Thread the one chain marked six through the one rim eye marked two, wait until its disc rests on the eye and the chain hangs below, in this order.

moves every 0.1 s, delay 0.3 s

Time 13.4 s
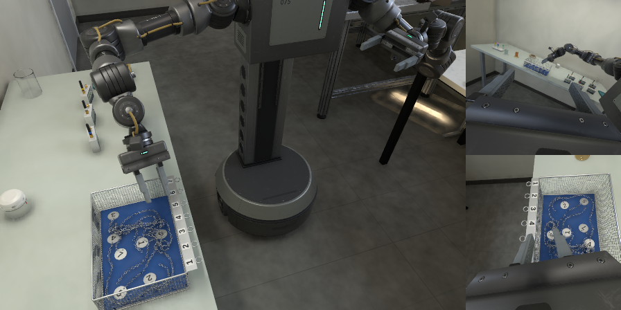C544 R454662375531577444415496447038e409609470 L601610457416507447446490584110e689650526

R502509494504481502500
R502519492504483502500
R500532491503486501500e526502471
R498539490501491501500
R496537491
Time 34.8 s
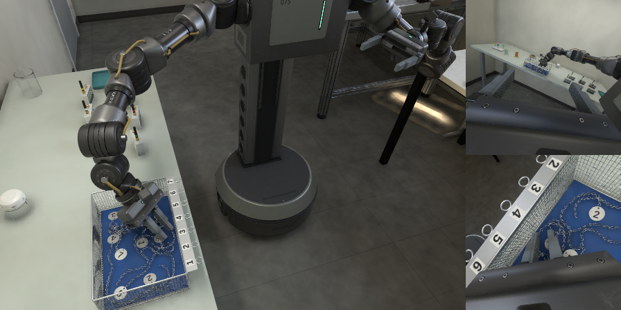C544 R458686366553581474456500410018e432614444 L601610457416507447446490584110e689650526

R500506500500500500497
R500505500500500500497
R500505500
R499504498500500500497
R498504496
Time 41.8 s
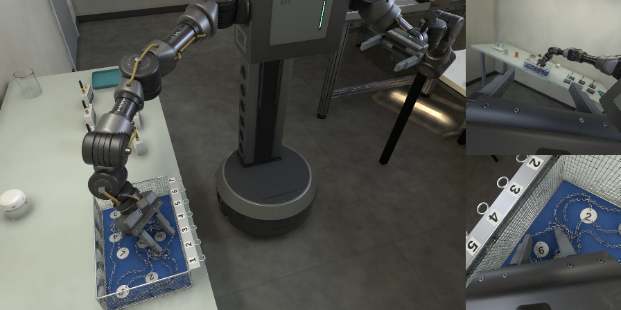C544 R457689362553581474456500410046e441613438 L601610457416507447446491584110e689650526

hold
hold
hold
hold
hold
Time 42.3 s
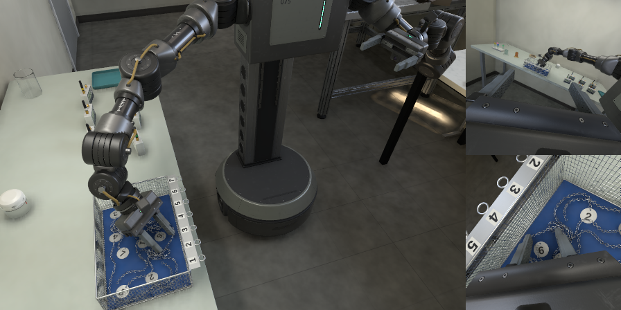C544 R457689362553581474456500410046e441613438 L601610457416507447446491584110e689650526

hold
hold
hold
hold
hold
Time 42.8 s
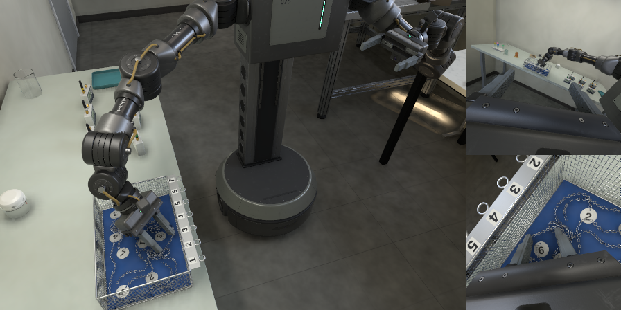C544 R457689362553581474456500410046e441613438 L601610457416507447446491584110e689650526

hold
hold
R500500500
R500499501
R502499504
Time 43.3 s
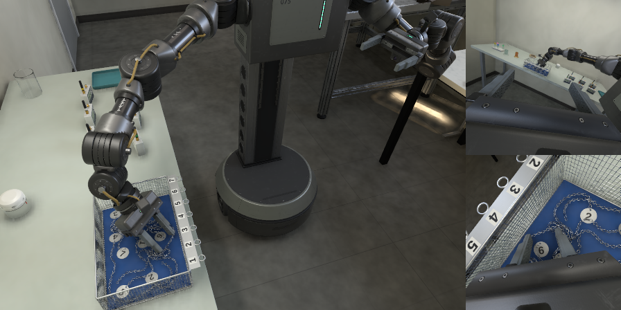C544 R457689362553581474456500410046e441613438 L601610457416507447446491584110e689650526

R502499508
R499499509
R494499507
R492499505
R493500504
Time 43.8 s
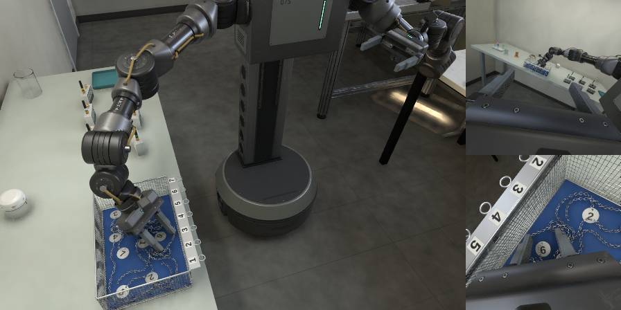C544 R457689363553581474456500410046e437613440 L601610457416507447446490584110e689650526

R495500503
R498500501
hold
hold
hold
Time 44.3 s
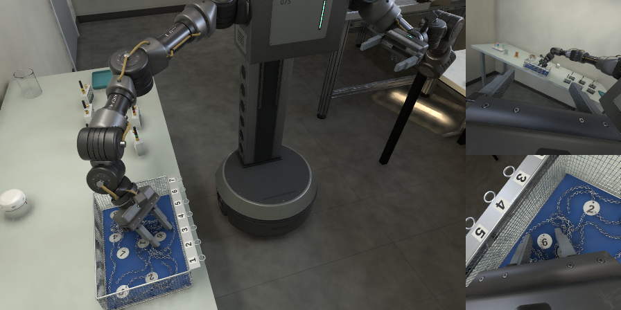C544 R454689366553581474456500410046e434613443 L601610457416507447446490584110e689650526

hold
hold
hold
hold
hold
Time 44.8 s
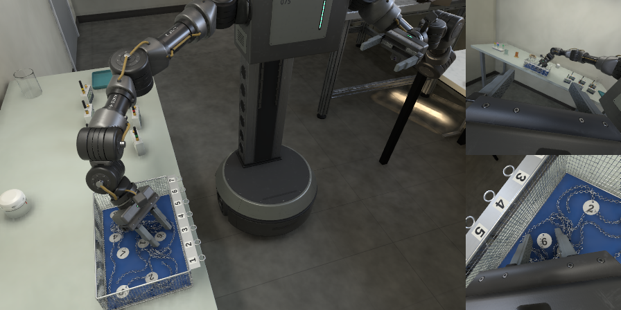C544 R454689366553581474456500410046e434613443 L601610457416507447446490584110e689650526

hold
hold
hold
hold
hold
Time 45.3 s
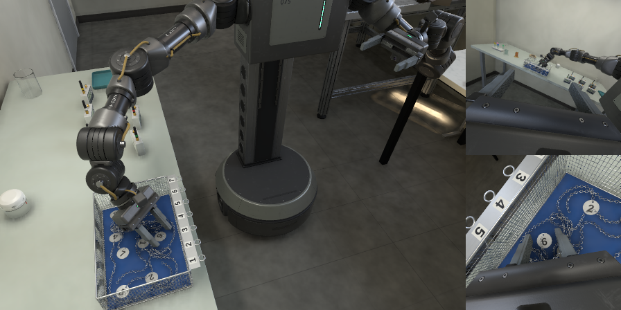C544 R454689366553581474456500410046e434613443 L601610457416507447446490584110e689650526

R500500500500500500496
R499500501
R499501501
R499501501500500500496
hold
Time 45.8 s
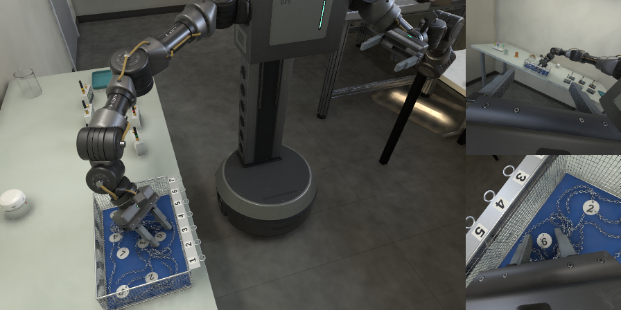C544 R454689366553581474456500410046e434613443 L601610457416507447446490584110e689650526

R500500500500500500497
hold
hold
hold
hold
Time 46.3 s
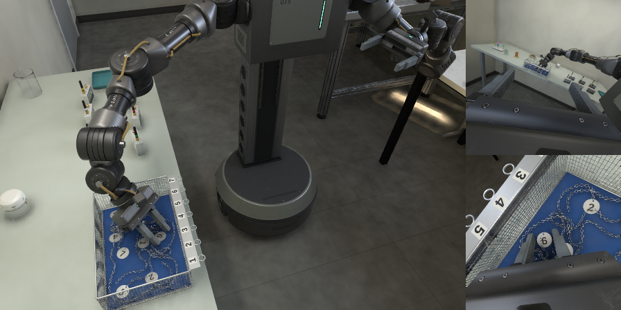C544 R454689366553581474456500410035e434613443 L601610457416507447446490584110e689650526

hold
hold
R500500500500500500496
hold
hold
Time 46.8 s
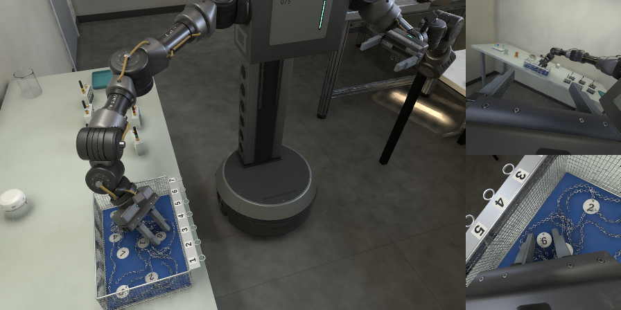C544 R454689366553581474456500410035e434613443 L601610457416507447446490584110e689650526

R500501500500500500496
hold
R500501501500500500496
hold
R500501500500500500496
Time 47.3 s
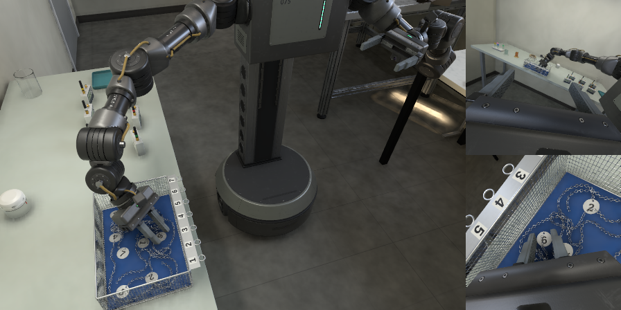C544 R454689366553581474456500410029e434613443 L601610457416507447446490584110e689650526

hold
hold
hold
hold
hold
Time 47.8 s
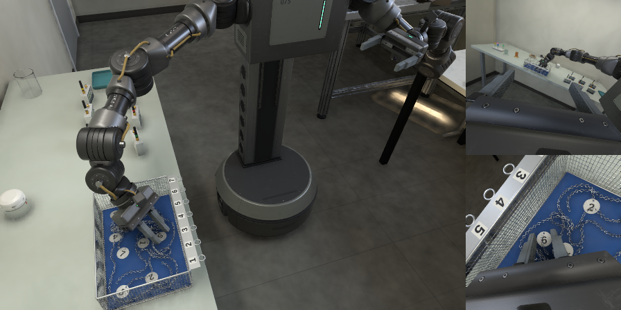C544 R454689366553581474456500410029e434613443 L601610457416507447446491584110e689650526

hold
hold
hold
hold
hold
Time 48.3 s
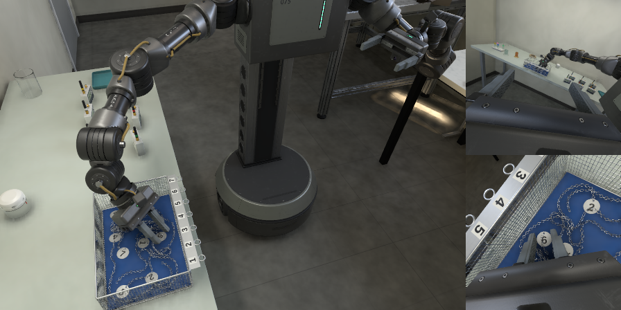C544 R454689366553581474456500410029e434613443 L601610457416507447446490584110e689650526

hold
hold
hold
hold
hold
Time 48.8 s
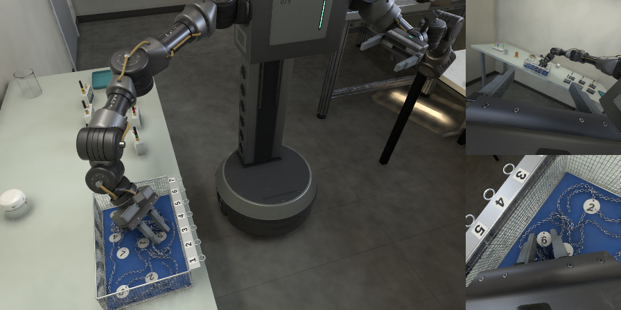C544 R454689366553581474456500410029e434613443 L601610457416507447446491584110e689650526

hold
hold
hold
hold
hold
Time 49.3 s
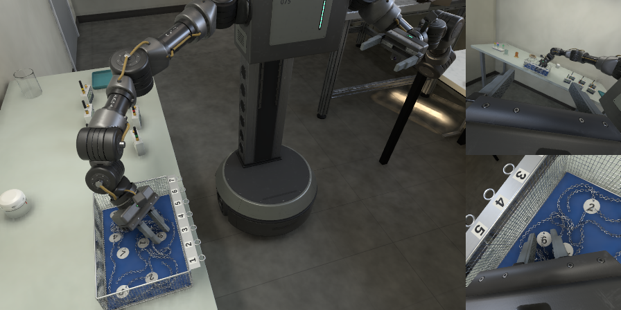C544 R454689366553581474456500410029e434613443 L601610457416507447446491584110e689650526

hold
hold
hold
hold
hold
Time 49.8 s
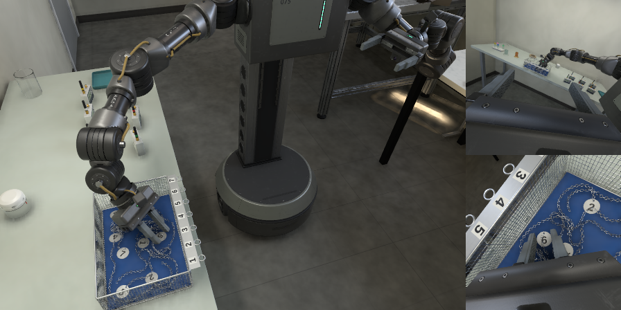C544 R454689366553581474456500410029e434613443 L601610457416507447446491584110e689650526

hold
hold
hold
hold
R500494500
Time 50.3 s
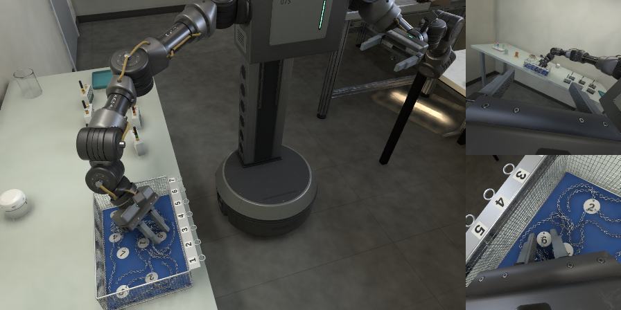C544 R454689366553581474456500410029e434613443 L601610457416507447446491584110e689650526

R500486500
R500473500
R500463500500501500500
R501452498498506499500
R501445496496512499500
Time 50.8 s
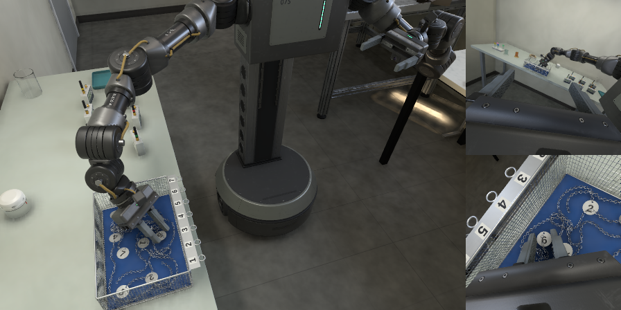C544 R454687366553581474456500410029e433612443 L601610457416507447446490584110e689650526

R502442491494515498500
R503442487493516498500
R504443482493517497500
R504444480493517498500
R503450482494515498500
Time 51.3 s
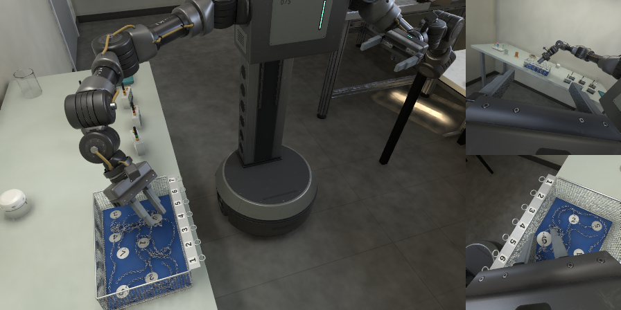C544 R454665364549579464445496417029e422604451 L601610457416507447446491584110e689650526

R503457485495513498500
R502468489496510499500
R502478492497506499500
R502489496499503500500
hold
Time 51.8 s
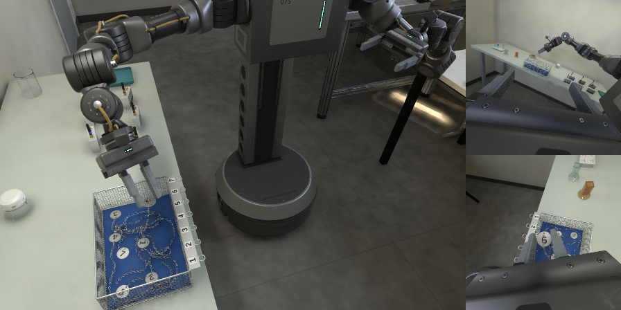C544 R456640356540573444425491435029e419599455 L601610457416507447446490584110e689650526

hold
hold
hold
hold
hold
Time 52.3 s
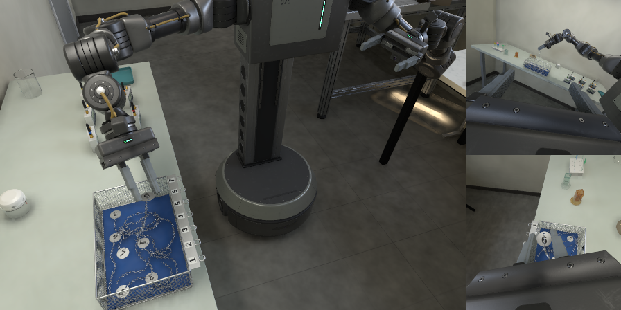C544 R456634354537571440421490440029e420597454 L601610457416507447446490584110e689650526

hold
hold
hold
hold
hold
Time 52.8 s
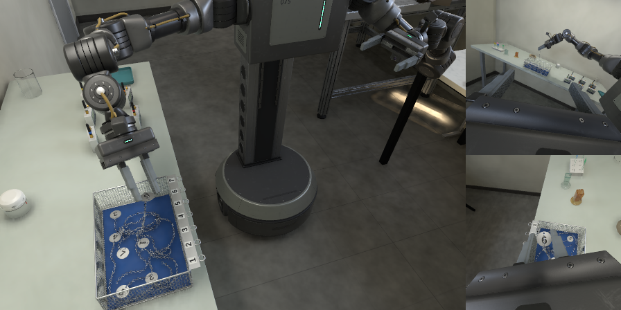C544 R456634354537571440421490440029e420597454 L601610457416507447446490584110e689650526

hold
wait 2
R499493500499501500500
R499485500499502500500
R498473500499505499500
R497466500499507499500
